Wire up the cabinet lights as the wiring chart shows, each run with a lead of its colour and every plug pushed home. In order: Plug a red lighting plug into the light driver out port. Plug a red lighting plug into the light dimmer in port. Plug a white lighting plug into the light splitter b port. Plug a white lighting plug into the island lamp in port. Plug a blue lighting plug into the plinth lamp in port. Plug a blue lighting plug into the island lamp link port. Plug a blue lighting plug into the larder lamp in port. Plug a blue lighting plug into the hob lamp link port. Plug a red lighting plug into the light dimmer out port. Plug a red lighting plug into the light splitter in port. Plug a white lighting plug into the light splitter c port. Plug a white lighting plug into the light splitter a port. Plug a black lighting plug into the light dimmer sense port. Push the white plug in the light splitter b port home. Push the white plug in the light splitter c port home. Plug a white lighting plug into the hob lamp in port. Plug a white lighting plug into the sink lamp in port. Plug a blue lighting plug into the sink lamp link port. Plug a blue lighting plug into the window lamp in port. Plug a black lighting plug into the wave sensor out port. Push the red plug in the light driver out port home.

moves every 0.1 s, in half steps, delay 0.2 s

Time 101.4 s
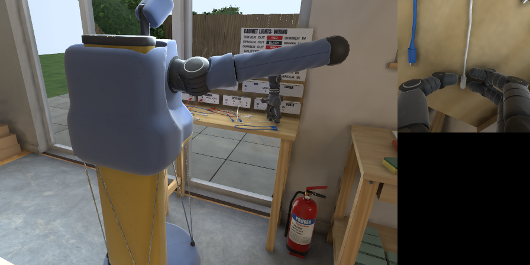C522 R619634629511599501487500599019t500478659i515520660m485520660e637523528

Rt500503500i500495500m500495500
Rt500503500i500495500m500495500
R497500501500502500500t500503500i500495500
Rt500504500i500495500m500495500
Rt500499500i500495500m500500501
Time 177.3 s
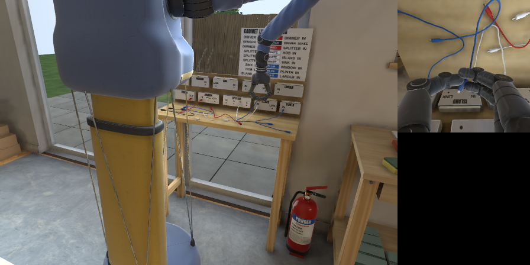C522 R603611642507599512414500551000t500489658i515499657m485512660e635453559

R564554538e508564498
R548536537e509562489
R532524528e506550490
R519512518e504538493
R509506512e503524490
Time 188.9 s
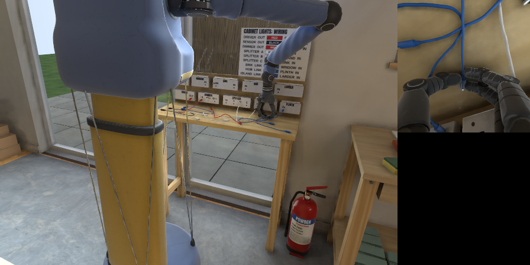C522 R611634646508599506443500582004t500484658i515510659m485513660e636489556

R498502499
hold
hold
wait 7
R497494498
R497486498t500511494i500493496m500491496
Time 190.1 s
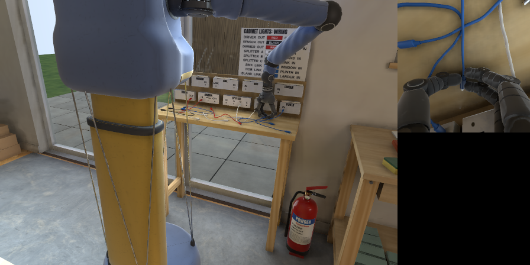C522 R611634646508599506443500582004t500485658i515510659m485512659e636489556

R498474499t500513493i500490495m500489495
R500466500501498498500t500514492m500489494
R501466498501490498500m500488494
R502472497502482497500i500489494
R503474495505468496500
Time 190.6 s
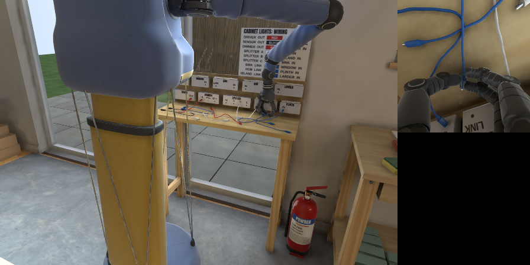C522 R611628645509599507441500581002t500486658i515510659m485512660e637486553

R505474496505458496500e508478467
R509476493505454496500
R509482493506456494500
R512492495506462497500
R512500503505470499500
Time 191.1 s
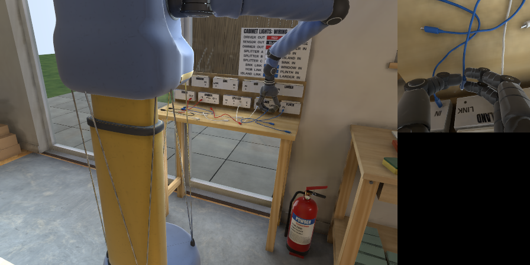C522 R614621644510599514416501554002t500486658i515510659m485511660e639482545

R514508515504480498500
R515512525503488499500
R511510525501492498500
R507506516501494498500
R502504508
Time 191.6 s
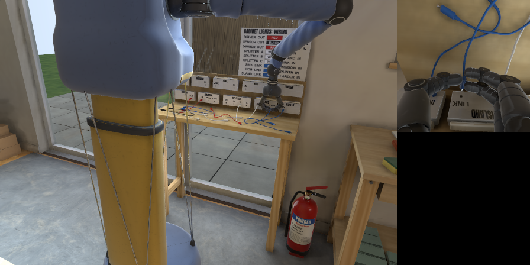C522 R617623648508598518408500539002t500486658i515510659m485511660e639483544

R500502504
R498502503
Rt500510494i500491496m500491495
R497500501t500509495i500492497m500492496
hold
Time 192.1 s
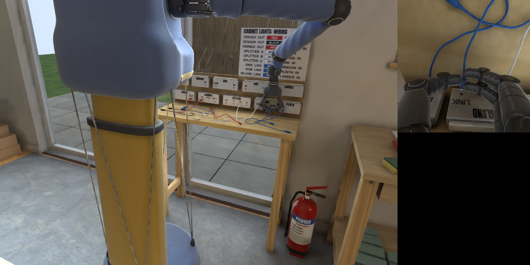C522 R618624650508598518407501537002t500486658i515510659m485511660e639484545

Ri500492496
R498500499
hold
hold
hold
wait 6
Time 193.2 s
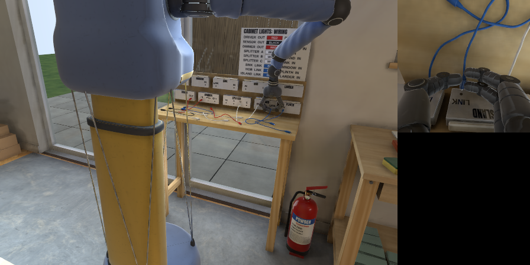C522 R618624651508598519407501538003t500486658i515510660m485511660e639484546

hold
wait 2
R500498500502496501500t500511494i500491495m500490495
R502496504502492501500e499492502
R505496508500490500500e500494504
R503498511500494500500e498496511
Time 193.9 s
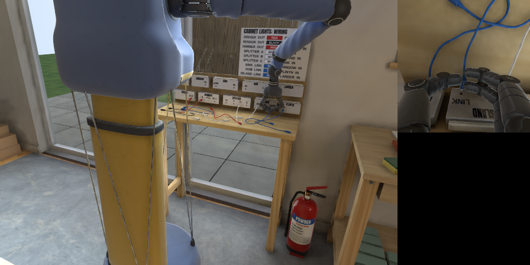C522 R619623651507598519406500534002t500486658i515510660m485511660e639483545

R502502508e498500511
R502500508e498498511
R500500507e499504506
R502496508
R502500508
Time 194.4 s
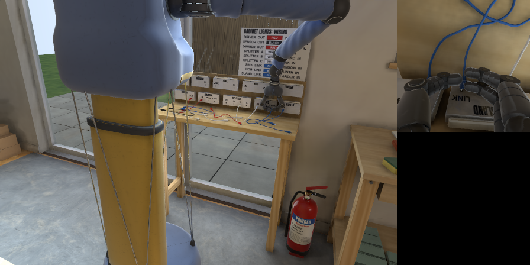C522 R620623654506598519405500532002t500486658i515510660m485511660e638482547

R502502508
R502500508t500513493i500489495m500489494
R503498511t500515491i500488494m500487493
R504498514t500516490i500487493m500486492
R505498515
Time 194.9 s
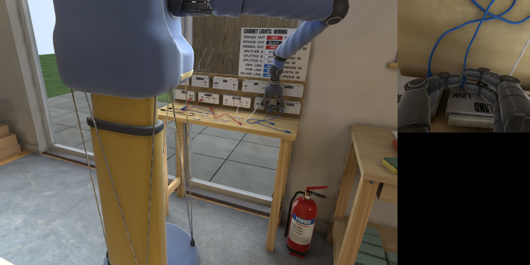C522 R621623655506598519405500532002t500486658i515510660m485511660e638483549

R505498515
R504498514i500486493
R505498515
R506496517
R498498499
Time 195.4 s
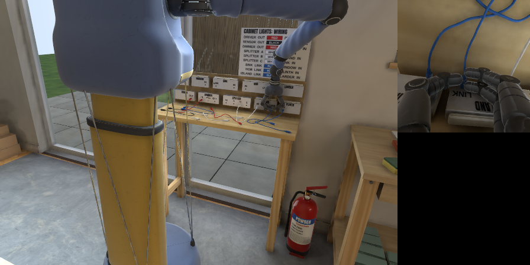C522 R621624656506598519405500532002t500487658i515510660m485511660e638483550

hold
hold
hold
hold
hold
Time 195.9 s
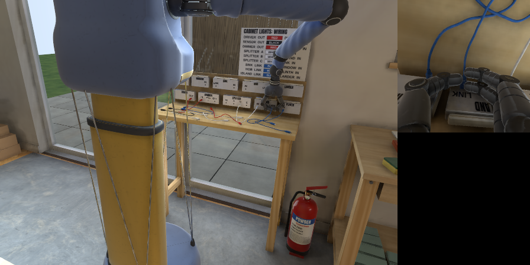C522 R621624656506598519405500532001t500487658i515510660m485511660e638483549

R498500499
hold
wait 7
R498498499t500510493i500492494m500491494
R498496499t500500498i500503498m500501498
Rt500492501i500510500m500508500
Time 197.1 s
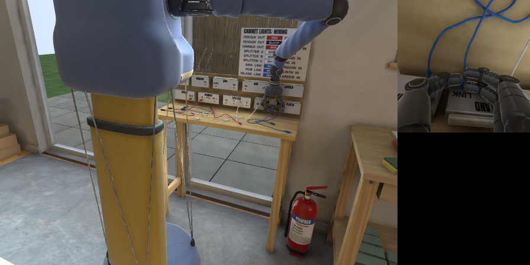C522 R621624656506598519405500532002t500487658i515510660m485511660e638483549

Rt500491501i500511500m500509500
Rt500491502i500510501m500509501
Rt500496500i500504500m500504500
Rt500499500
Rt500501500i500499500
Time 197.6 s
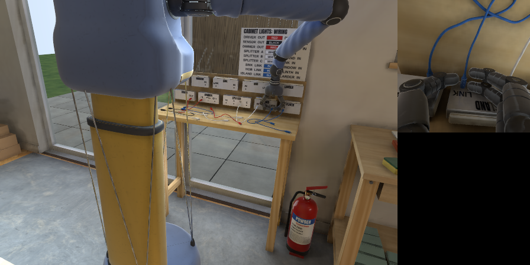C522 R621623656506598519405500532021t500477659i515521660m485521660e638483549

Rt500501500i500499500
R497496498
R493486491
R493476484
R492476479500506500500
R489482475497514501500
R487490478497526501500
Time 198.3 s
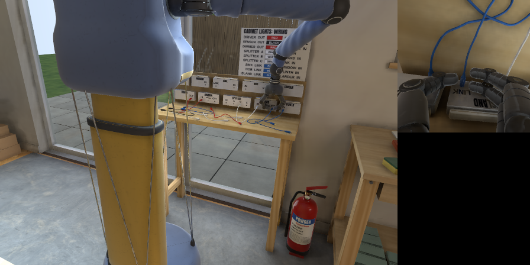C522 R621620654507598520406500533021t500478659i515521660m485521660e639482545

R489496480497538501500
R487500478497548501500e499498509
R487500474497556501500
R487502474497560501500
R485506470496562502500
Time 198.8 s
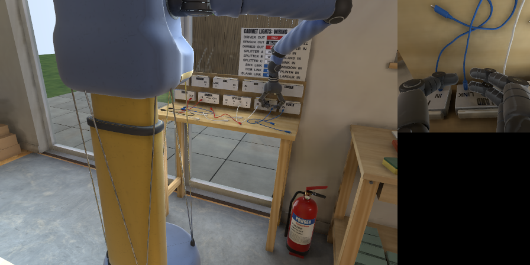C522 R618618648511598515421499562021t500478659i515521660m485521660e639482545

R485506470497560501500
R486504469497562501500e496506514
R485504470496562502500e499500513
R487506471496560502500
R486506469499562502500
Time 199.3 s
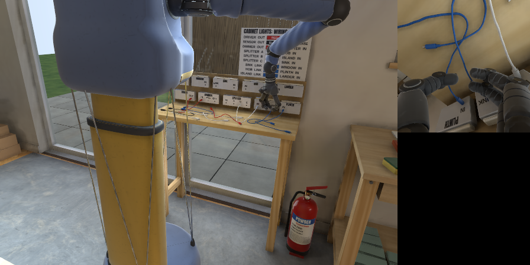C522 R615619639515599505472499596021t500478659i515521660m485521660e638483548

R486504469499562502500
R486506469499560502500
R487506471498560503500e500502500
R488506472499562502500
R488506472501560503500
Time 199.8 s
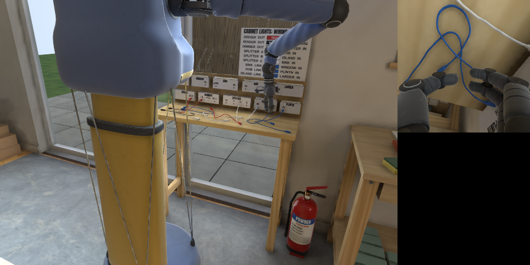C522 R612621632513599497523500597021t500478659i515521660m485521660e638486547

R490510473501554503500
R493510480501548503500
R494516483500542500500
R495522481500534500500
R497524485500524500500
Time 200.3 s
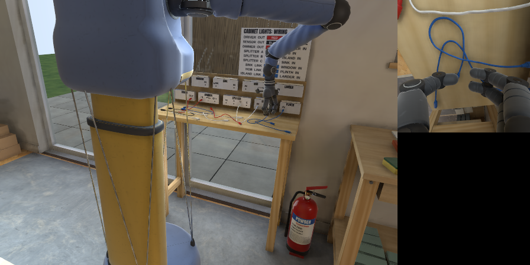C522 R610623625508599492567500574021t500478659i515521660m485521660e638488544

R500524488502518501500
R500518496502512501500
R500510496500506500500e500500500
R499504497500504500500e501494503
hold
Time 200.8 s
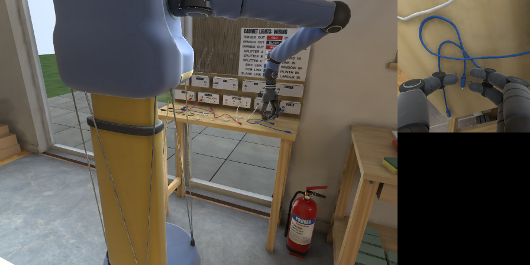C522 R610629623506599491580501560021t500478659i515521660m485521660e638491543

R497500501
hold
hold
R499504497501502498500
R502508497501504498500
R503510495500506500500
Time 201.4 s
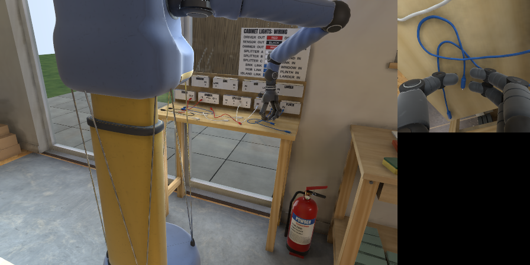C522 R610630623506599492581500559021t500478659i515521660m485521660e638490543

R503510495500504500500
R501508494
R502508492
R502508492
R501508494
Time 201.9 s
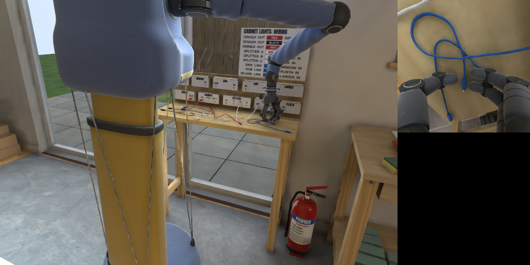C522 R611632621506599491583500556021t500478659i515521660m485521660e638491542

R500506496
R500506496
R499506495
R499504495
R501504494
